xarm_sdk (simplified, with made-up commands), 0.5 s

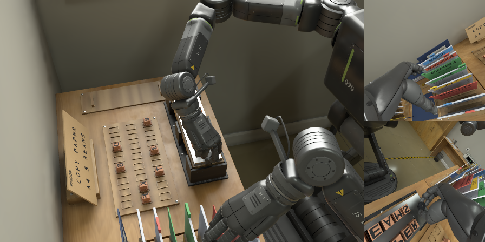R 450 -106 94, 0 -1 -100, -34 94 -1, 15, tips 14 32 123, 23 63 125, 5 61 124, -10 43 56, -22 42 51. L 551 230 324, -1 0 -100, -100 0 1, 96, tips 15 12 123, 21 -106 124, 4 -106 125, -13 -107 122, -28 -104 102. Base. Camera 777 508 1015, -25 -61 -75, -93 37 1
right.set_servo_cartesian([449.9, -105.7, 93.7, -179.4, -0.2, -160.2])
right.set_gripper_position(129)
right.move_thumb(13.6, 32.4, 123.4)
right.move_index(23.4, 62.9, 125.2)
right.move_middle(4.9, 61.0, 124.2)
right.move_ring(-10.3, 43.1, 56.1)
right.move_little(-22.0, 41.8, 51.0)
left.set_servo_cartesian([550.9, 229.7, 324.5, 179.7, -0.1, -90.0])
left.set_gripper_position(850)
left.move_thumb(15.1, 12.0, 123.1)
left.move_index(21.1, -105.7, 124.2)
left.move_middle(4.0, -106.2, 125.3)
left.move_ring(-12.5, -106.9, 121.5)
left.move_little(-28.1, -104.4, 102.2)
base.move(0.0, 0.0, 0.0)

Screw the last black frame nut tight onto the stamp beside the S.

right.set_servo_cartesian([448.5, -105.8, 93.7, -179.8, 0.1, -168.2])
right.set_gripper_position(9)
right.move_thumb(13.5, 36.4, 122.3)
right.move_index(22.9, 60.9, 124.7)
right.move_middle(5.3, 59.8, 123.8)
right.move_ring(-10.6, 42.6, 55.7)
right.move_little(-21.5, 41.6, 51.4)
left.set_servo_cartesian([551.2, 229.6, 324.4, 179.7, -0.1, -90.0])
